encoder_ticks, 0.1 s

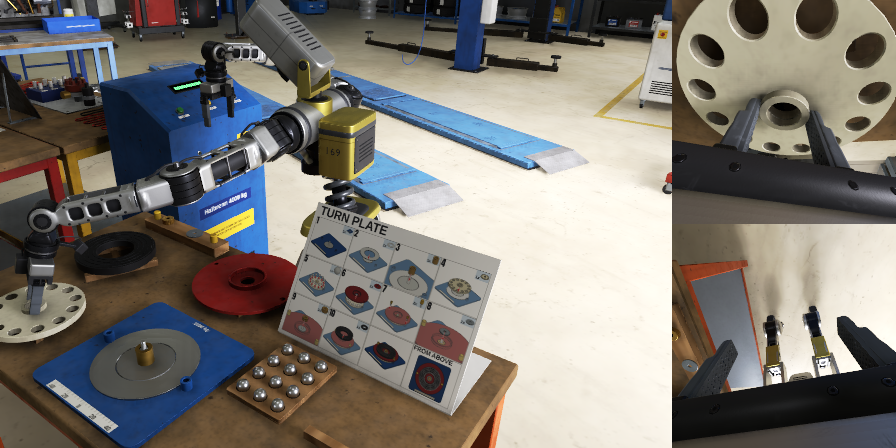R joints 111 17 -87 92 -69 98 -103, 403 -19 257, 0 0 -100, 0 -100 0, 110. L joints 49 84 -56 43 -93 65 16, 325 778 51, 16 26 -95, -84 54 0, 51. Torso joints 416. Base. Camera -758 1421 793, 41 -80 -45, -89 -46 1
3316,2245,1057,3095,1263,3165,874,110,2604,3002,1414,2534,993,2792,2229,51,416,0,0,2048

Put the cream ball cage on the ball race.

3316,2247,1057,3098,1263,3165,875,110,2597,3055,1417,2589,1016,2803,2223,41,417,0,0,2048
